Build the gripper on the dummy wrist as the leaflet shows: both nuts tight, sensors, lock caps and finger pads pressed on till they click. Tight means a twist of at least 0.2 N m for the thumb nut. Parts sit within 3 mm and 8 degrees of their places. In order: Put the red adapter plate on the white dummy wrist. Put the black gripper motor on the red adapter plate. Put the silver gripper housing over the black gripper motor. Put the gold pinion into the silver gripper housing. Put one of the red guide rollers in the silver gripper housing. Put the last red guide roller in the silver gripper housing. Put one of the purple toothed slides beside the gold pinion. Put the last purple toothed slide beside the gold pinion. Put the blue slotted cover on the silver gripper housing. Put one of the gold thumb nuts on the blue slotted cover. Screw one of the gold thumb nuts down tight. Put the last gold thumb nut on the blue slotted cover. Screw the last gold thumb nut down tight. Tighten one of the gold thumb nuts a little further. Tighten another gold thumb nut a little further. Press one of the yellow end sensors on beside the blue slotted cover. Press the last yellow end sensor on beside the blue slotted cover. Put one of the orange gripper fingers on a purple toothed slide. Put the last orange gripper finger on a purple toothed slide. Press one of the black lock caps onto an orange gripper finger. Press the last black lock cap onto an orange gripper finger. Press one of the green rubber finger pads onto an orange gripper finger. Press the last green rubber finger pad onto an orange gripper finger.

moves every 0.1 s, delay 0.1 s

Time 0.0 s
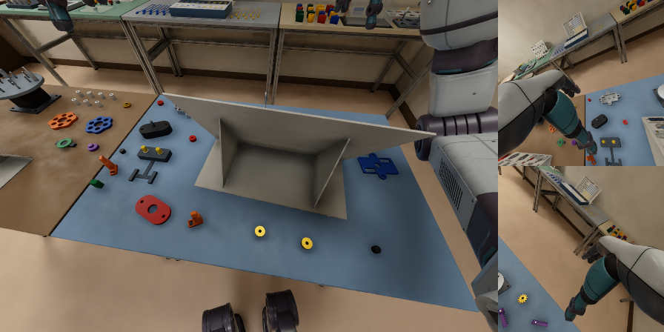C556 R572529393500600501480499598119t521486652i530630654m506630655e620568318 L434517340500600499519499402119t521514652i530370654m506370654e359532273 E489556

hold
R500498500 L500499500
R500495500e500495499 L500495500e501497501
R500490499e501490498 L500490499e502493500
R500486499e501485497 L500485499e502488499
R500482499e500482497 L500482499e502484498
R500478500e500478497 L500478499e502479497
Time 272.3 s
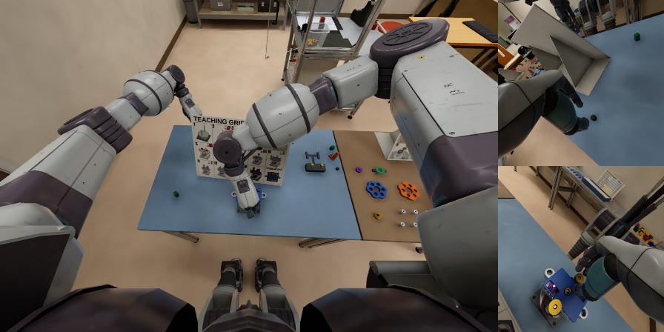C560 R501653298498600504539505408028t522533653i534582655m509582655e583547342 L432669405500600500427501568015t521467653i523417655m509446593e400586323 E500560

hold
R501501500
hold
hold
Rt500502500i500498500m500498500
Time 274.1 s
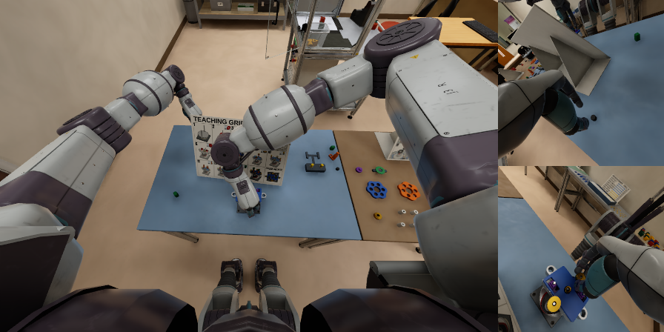C560 R501654299498600504539505408013t522541653i534575655m509574654e582548342 L432668405500600500427500568015t521467653i523417655m509446593e400585323 E500560

R498499505500514500500
R498499507501519500500
R498499508501520500500
R498499508501520500500t507531488e520499494
R498500507501520501500m498478490e520497494
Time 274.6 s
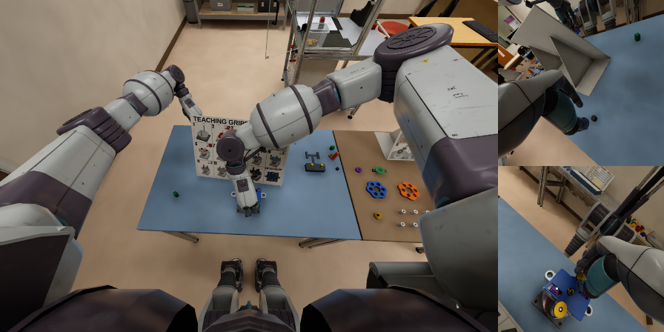C560 R501654300501600504510504401012t517544652i535576655m510578655e590550340 L432668406500600500427500568015t521467653i523417655m509446593e400585324 E500560

R499500507501520501500
R500499506501520501500t510528488i495479492m498477489
R500499505502520501500
R500499505502519501500t512528488i495479492
R499500505501515500500
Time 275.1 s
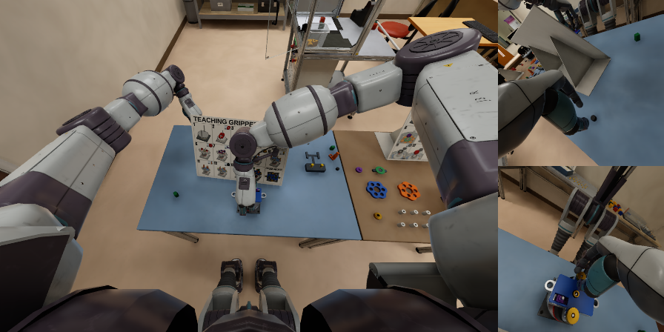C560 R501654300502600504478505403011t516545651i535575655m509580656e601550336 L432668406500600500427500568015t521467653i523417655m509446593e400585324 E500560

R499500506501511500500
R499500505501508501500t513528488m498474488e508495497
R499500505501508501500e507495497
R499500505501508500500t515528489e507497497
R499500505501508500500
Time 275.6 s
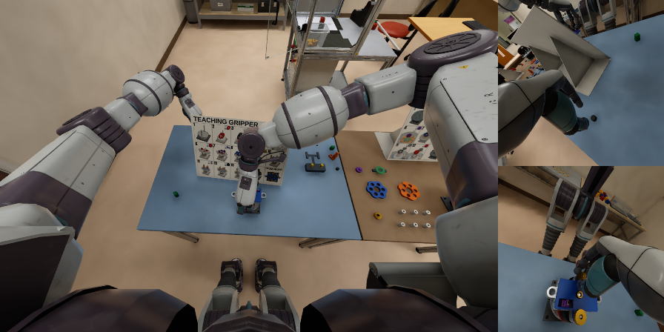C560 R502654300503600504464504407009t516546651i536574655m507579656e605549334 L432668406501600500427500568015t521467653i523417655m509446593e400585324 E500560

R499499505501508500500
R499499505501508501500t516527488i494481492
R499500504501508501500
R499500504501508500500
R499499505502508500500
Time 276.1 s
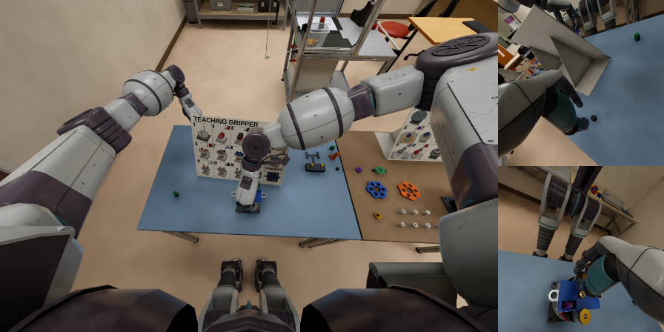C560 R502654300503600503454504411008t528547651i535572654m507579656e608550333 L432668406500600500427500568015t521467653i523417655m509446593e400585324 E500560

R498499505502509500500t502524490m501477490
R499499506501513500500t496519492e510495495
R499499507501517500500t491518492i496486495m501478491e513494494
R499500507501520500500e515494492
R499500506501521500500e516495491
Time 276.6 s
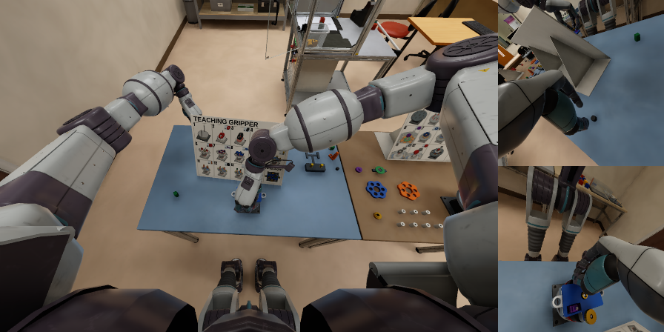C560 R503654299504600503438505422001t533554649i534570654m507580656e614548330 L432668406500600500427500568015t521467653i523417655m509446593e400585324 E500560

R500500507501521500500e515496491
R499501507501519500500e514497492
R499501507501513500500e509498495
hold
hold
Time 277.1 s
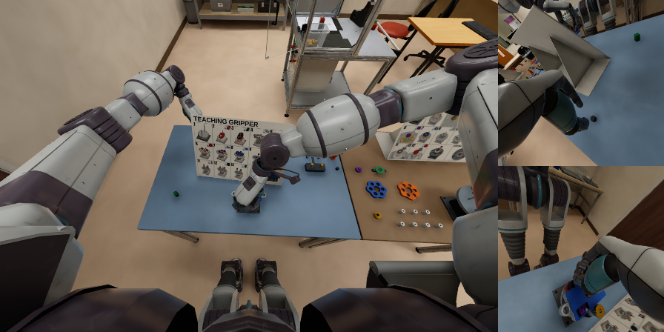C560 R503654299505600502419505442001t531554649i533569654m509582657e619548327 L432668406500600500427500568015t521467653i523417655m509446593e400585324 E500560

R499501509
Rt496518492m499477490
R496501506501499500500t494510496i498494497m499481492
R493502503501497500500t491493501i500505499m500492495
R493501503501497500500t490482504i501513501m501500498
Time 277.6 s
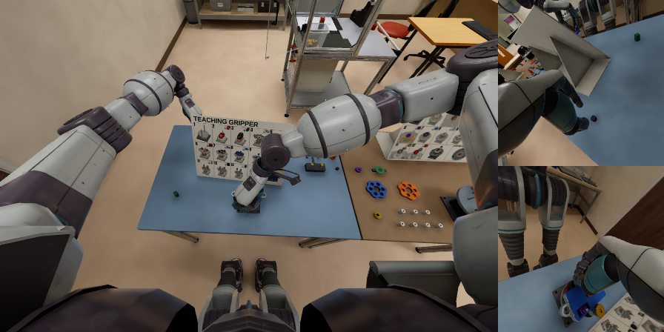C560 R502654299505600503421505439003t531551650i533569653m508580656e618548328 L432668406500600500427500568015t521467653i523417655m509446593e400585324 E500560

Rt489481504i501514502m501503499
R497499504t487482503i500510501m501504499
R499494500m500502500
R500484499t499499500i500501500
R501477499t502502500i500499500
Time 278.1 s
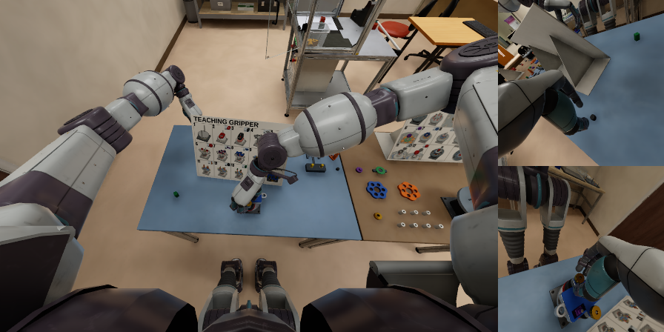C561 R501652299505600503421506439032t519530653i533583654m509583654e618546328 L432669405501600500427501568015t521467653i523417655m509446593e401585323 E500560

R501483500t502503500
R500493501
hold
hold
Ri500500501
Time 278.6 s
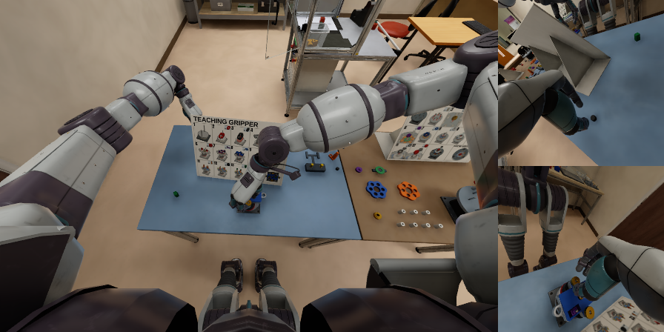C561 R501647299504600503421506439028t521533653i533582654m509583655e619544327 L432669405500600500427501568015t521467653i523417655m509446593e400585323 E500560

Rt500495501i499507502m499495497
R500500499t500481502i497523503m498481483
Rt500465501i492536501m498472460
Rt501462498i494536497m500480453
Rt501471496i493525495m501492464
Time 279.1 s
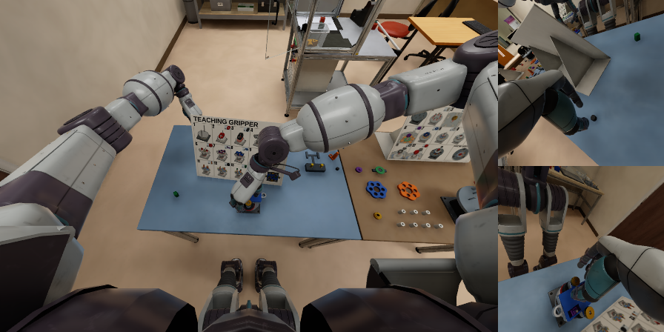C560 R501647299504600503421506439064t521502655i527618657m507555616e619544327 L432669406500600500427501568015t521467653i523417655m509446593e400585324 E500560

Ri495512496m501499482
Rm501498492
Rm500500493
Ri499500500
R500498500t499507502i499492502m500501497e499496502
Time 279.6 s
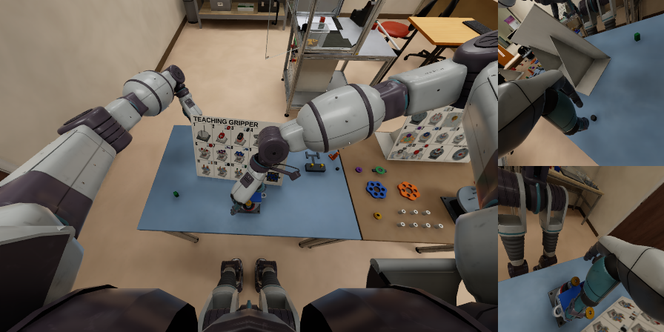C560 R501647299504600503421506439085t522487652i522630653m508554594e619544327 L432668406500600500427501568015t521467653i523417655m509446593e400585324 E500560

R503488502t500510502i500488502e503489499
R507477506499499500500t500513501i500489501
R520477516499497501500t500512500i500492500
R534488524498496501500t500510500i500492500
R543500531498497502500t500509500i500490500e538502471
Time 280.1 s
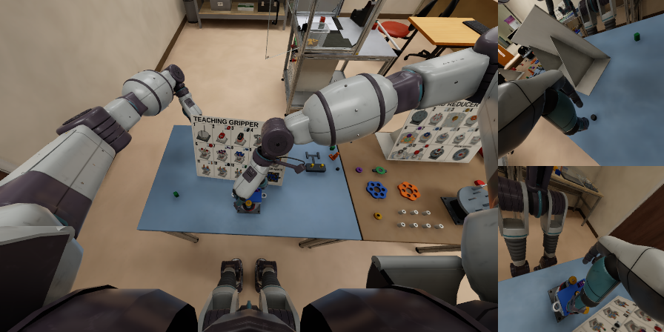C560 R507639303504600503423504437062t522502653i522615655m508554593e628539322 L432668406501600500427501568015t521467653i523417655m509446593e401585323 E500560

R546507534498497502500t500510500i500489500e535504471
R546510534498497501500t500510500i500489500e530505473
R545510533499497500500t500510500i500490500e524506476
R544510533499496500500t500509500i500490500e520505479
R545510533499496500500t500509500i500489500e516505482
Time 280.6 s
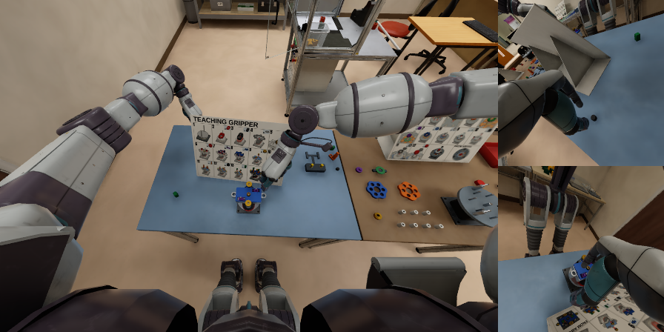C561 R529642319500600500426500432039t522517654i522598655m508554593e643542307 L432668405500600500427500568015t521467653i523417655m509446593e400585323 E500560

R546510534498497501500t500509500i501489500e513504485
R546511534498497501500t500509500i501489500e510504488
R545511534499496500500t500510500i501495500e507504491
R544510534499496500500t500509500i500495500e504504494
R545510533499497500500t500504500i500496500e502504497
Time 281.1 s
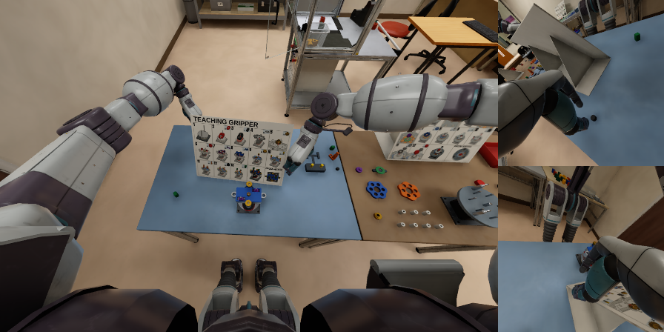C560 R555647338497600497432496427017t522532654i523584655m508554593e648544301 L432668406501600500427500568015t521467653i523417655m509446593e400585323 E500560

R545511533499497500500t500500499i500499500e501505499
R544514532499497500500t500506499i501494499m500500499e498506503
R540519530499496500500t500501500i500499500m500500501e494509506
R531525523499497500500t500502500i500497500m500500499e491512509
R520529515499497500500t500499500i500502500m500500501e489514510
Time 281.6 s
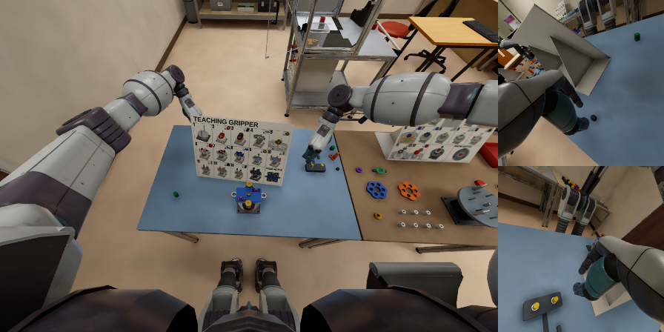C560 R575655353495600494436493424011t522535653i523580655m508554593e647548302 L432668405500600500427500568015t521467653i523417655m509446593e400585323 E500560

R510530507i500501500
R503525502
R500515500
hold
hold
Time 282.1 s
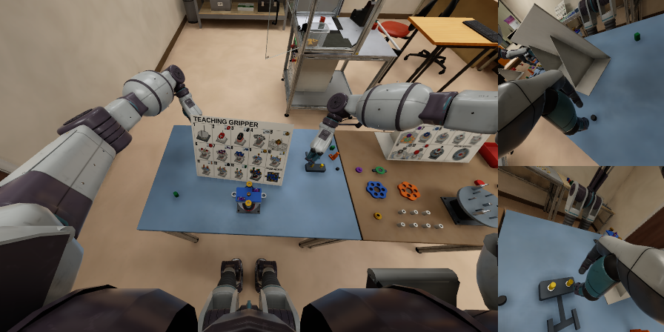C561 R578665355496600493437492423012t522535653i523581655m508554593e644553305 L432668405500600500427500568015t521467653i523417655m509446593e400585323 E500560

R500500500
hold
hold
hold
hold
hold
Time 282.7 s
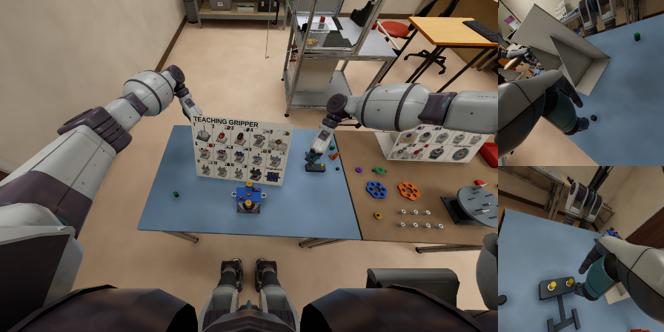C560 R578665355496600494437493423012t522535653i523581655m508554593e644553305 L432668406500600500427501568015t521467653i523417655m509446593e400585323 E500560

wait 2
R504504498
R507509496
R506514496
R502515498500499500500
R500514500e494505506
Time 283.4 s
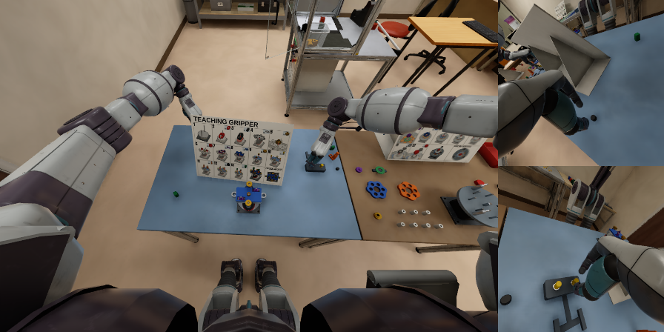C560 R580670354496600494437492423012t522535653i523581655m508554593e644556304 L432668406500600500427500568015t521467653i523417655m509446593e400585324 E500560

R499511501
R500506501
hold
hold
hold
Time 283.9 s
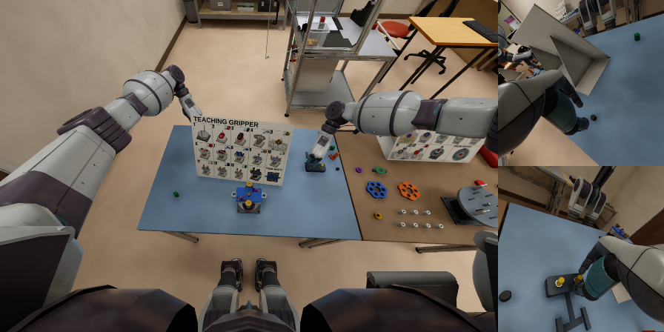C560 R580673354496600494438492422012t522535653i523581655m508554593e643557305 L432668406500600500427500568015t521467653i523417655m509446593e400585323 E500560

Li500499500
R499500500 Lt500505501i499493501
Lt499519502i498478502
Lt500532502i499468501
Lt500539498i500463497
